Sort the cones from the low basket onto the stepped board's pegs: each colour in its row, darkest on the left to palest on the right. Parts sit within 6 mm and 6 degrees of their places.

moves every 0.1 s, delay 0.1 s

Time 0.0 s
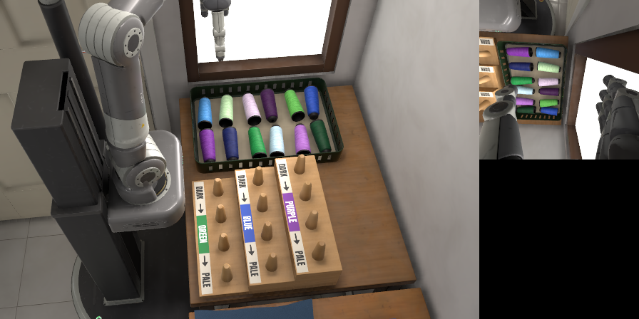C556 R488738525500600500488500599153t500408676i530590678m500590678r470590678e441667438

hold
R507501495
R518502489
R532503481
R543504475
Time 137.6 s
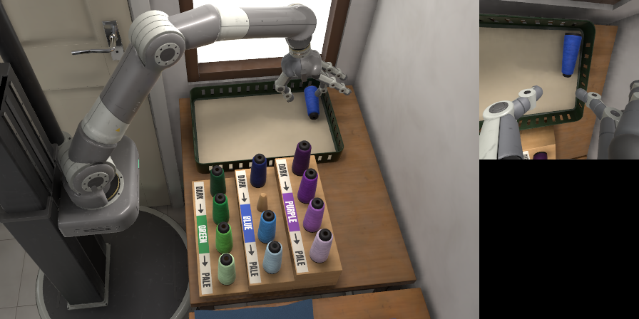C556 R555785509519598500598481505063t500456676i530625657m500542678r470625657e460690460

R508516514501503498500
R505508506
R502503501500500499500
R501501500
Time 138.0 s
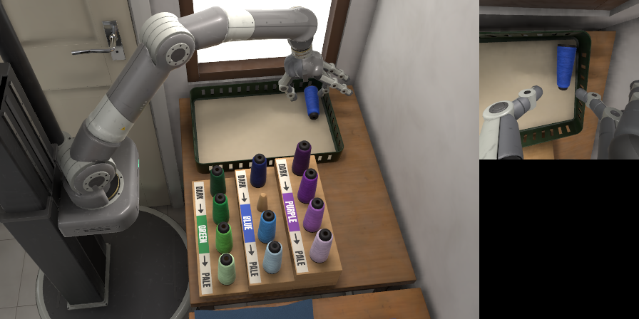C556 R557790514520598500598480502063t500456676i530625657m500542678r470625657e463693463

hold
hold
R503511499
R505522499
R506528499
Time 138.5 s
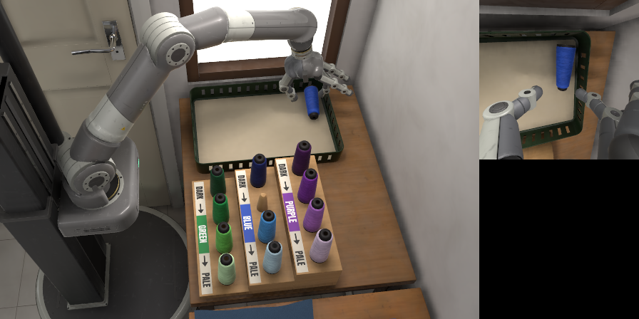C556 R557791514521598500598479502063t500456676i530625657m500542678r470625657e464694464

R505526500
R503522500
R499517500
R494506499
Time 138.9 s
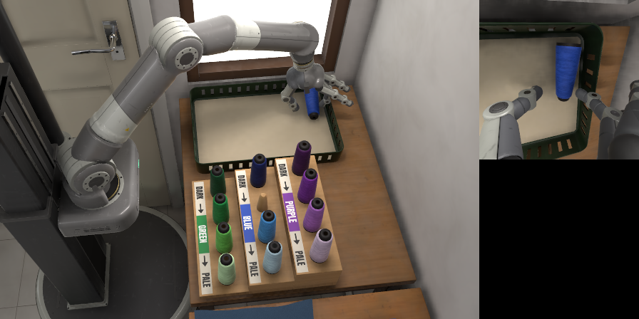C556 R560804514520598500598480502063t500456676i530625657m500542678r470625657e468699466

R488498499
R481494500
R478493500
R489489499500501502500
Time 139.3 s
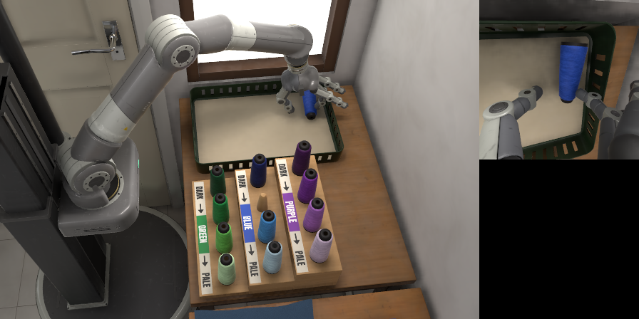C556 R553803513521598500598479502063t500456676i530625657m500543678r470625657e462693464

R503487499501501505500
R515489499501500508500
R519490499501499510500
R515493500501499508500
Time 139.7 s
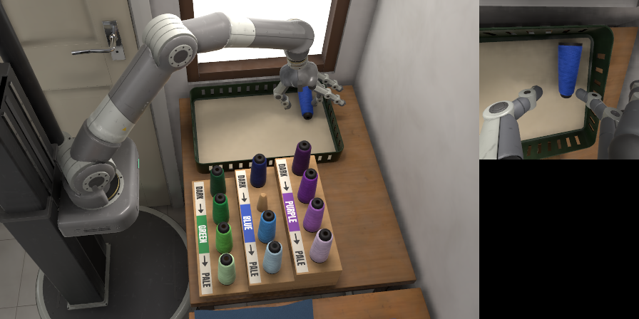C556 R554799513515599501599485501063t500456676i530625657m500542678r470625657e466696464

R509496500501500505500
R503498500
hold
hold
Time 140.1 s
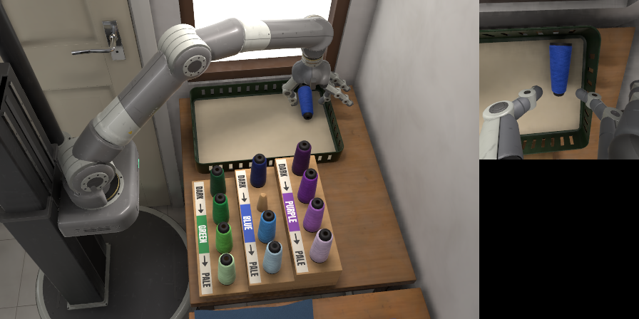C556 R558797513506600502600494502063t500456676i530625657m500542678r470625657e472702464

hold
R502509501498500501500t500505500m500495500
R503518502496499502500
R503520502497499502500t500505500m500495500
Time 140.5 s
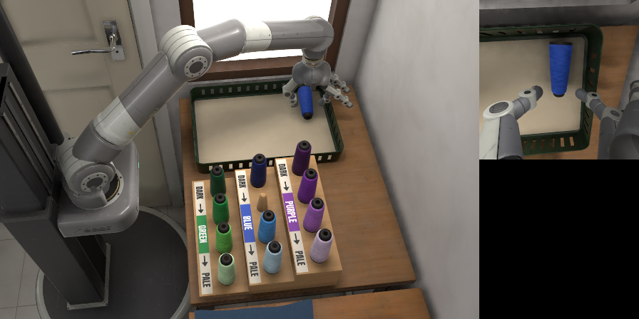C556 R559799513505600500600495502060t500458676i530625657m500541678r470625657e473703464

R502516500498500501500t500505500m500495500
R501513499t500505500m500495500
R500513501t500505500m500495500
R499507500t500505500m500495500
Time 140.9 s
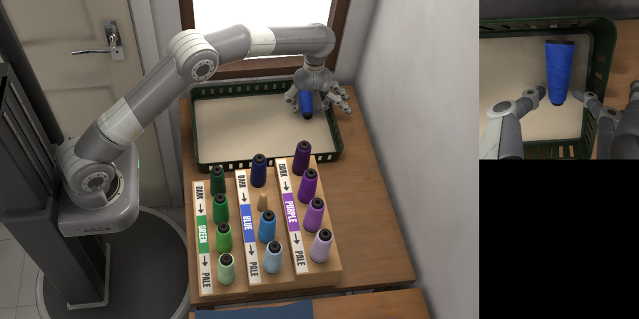C556 R560807513503600498600497502047t500464676i530625657m500534678r470625657e476709467

R500502500t500505500m500495500
Rt500505500m500495500
Rt500505500m500495500
Rt500505500m500495500
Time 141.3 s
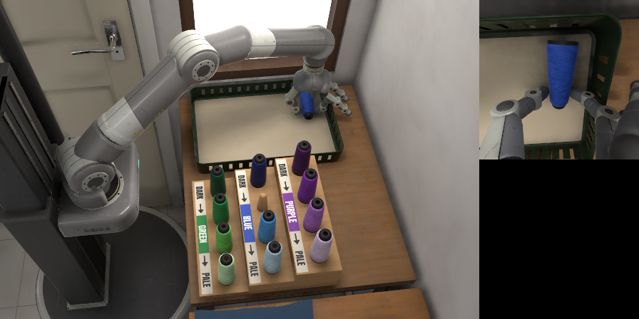C556 R560808513503600498600497502038t500468676i530625657m500529678r470625657e476709467

Rt500501500m500499500
R500497500t500503499i500499501m500495498r500498502
R499485501502499500500t500505498i500493506m500491497r500494505
R499470502505499501500t500504499m500493498r500493506
R498454504507500501500i500492506r500492506
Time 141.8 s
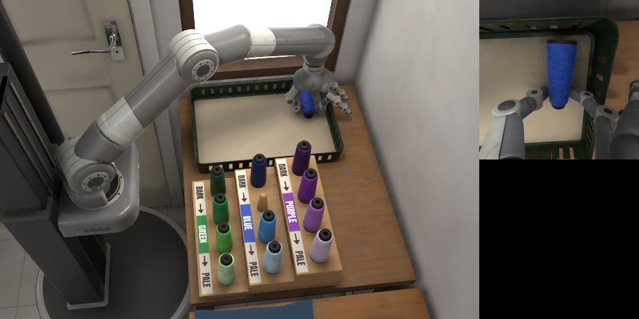C556 R560805514503600499600497503035t500470676i530623658m500528678r470623658e476708467

R498444506508501501500i500492506m500495499r500492506
R496439503507505501500t500503499i500492506m500496499r500492506
R494438496506511501500
R491441484503518500500i500497502r500497502
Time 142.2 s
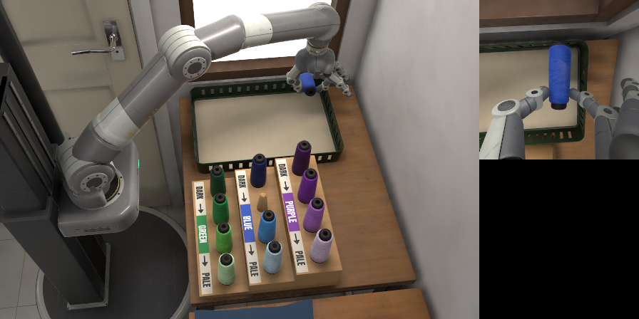C556 R558782516503599510600497499035t500470676i530613666m500528678r470613666e471700461

R488443475501524500500t500502499i500500499m500496499r500500499
R487445472500527501500i500502499r500502499
R487446470499528501500i500503498r500503498
R485450467499529501500i500503498m500497500
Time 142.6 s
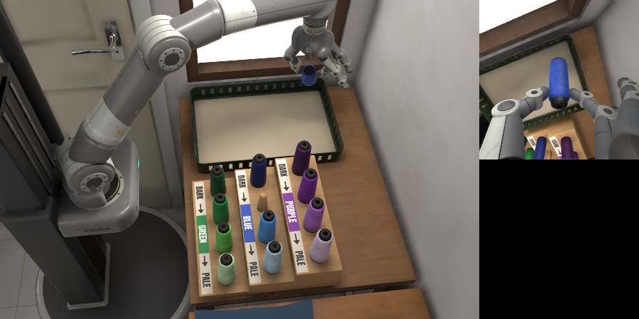C556 R553753505507599511592498461035t500470676i530612667m500528678r470612666e458686454

R483454462499529502500r500501499
R481463454499530502500
R479473449499531501500t500502500i500501499r500502499
R476484444499530501500m500496499
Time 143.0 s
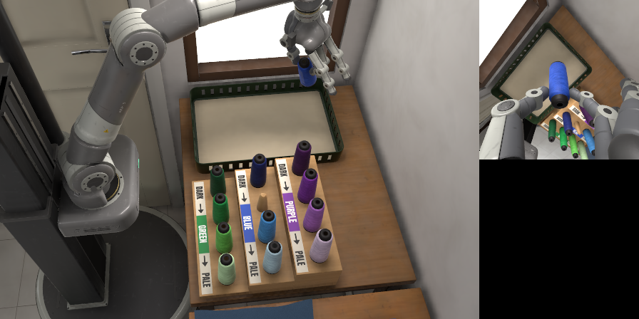C556 R546736490510599507569499428035t500470675i530614665m500528678r470614666e448679449

R475494442499529501500
R476499441499528502500
R475500441500528502500
R476501441499528501500
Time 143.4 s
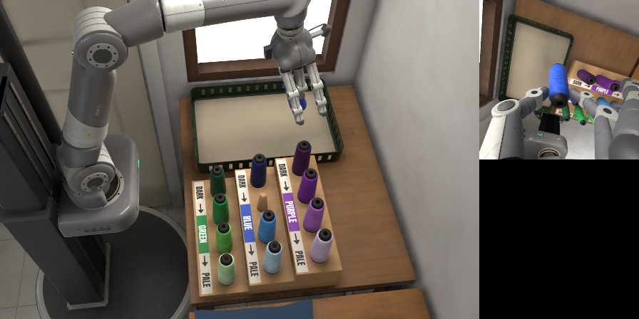C556 R535731465511599503531499405035t500470676i530614665m500528678r470615665e432671438

R475502441499527501500
R476504442499529501500
R477509443499531502500
R479524451500533502500
